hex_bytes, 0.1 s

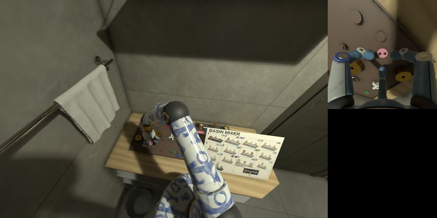R -104 795 441, 0 100 -1, -100 0 3, 40, tips 0 -28 133, 24 14 133, -24 14 133. Base. Camera 834, 0 71 71, 100 0 0

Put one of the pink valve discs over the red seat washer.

800800800800800800B80800800800800800800800800800800800800
